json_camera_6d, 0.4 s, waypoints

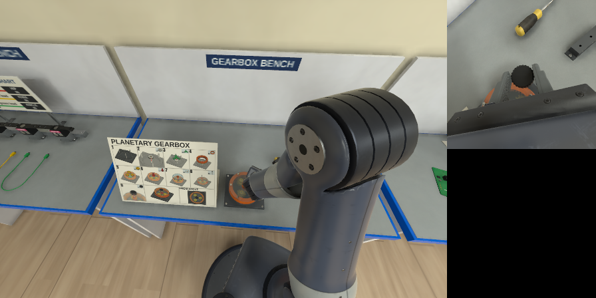R 177 107 716, 35 -2 94, 85 42 -31, 40. Base. Camera 751, 0 -61 -80
{"arm": {"position": [0.177, 0.107, 0.716], "rotation": [0.391, -0.907, -0.159, 0.852, 0.422, -0.309], "gripper": 0.040}, "base": [0.000, 0.000, 0.000]}

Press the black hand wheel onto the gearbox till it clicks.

{"arm": {"position": [0.099, 0.125, 0.702], "rotation": [0.261, -0.958, -0.123, 0.939, 0.281, -0.198], "gripper": 0.030}, "base": [0.000, 0.001, 0.000]}
